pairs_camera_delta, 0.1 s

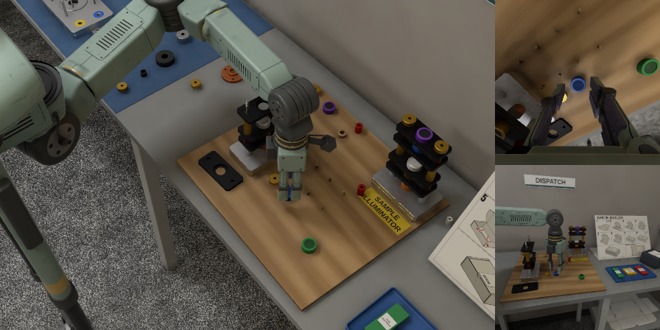R 85 36 1291, 2 60 80, 2 80 -60, 43. Base. Camera 1909, -1 -60 -80

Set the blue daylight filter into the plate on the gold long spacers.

position x=+0 y=+6 z=+7 rotation rx=+0.0 ry=+0.0 rz=+0.0 | base forward=+0 left=+0 turn_left=+0.0
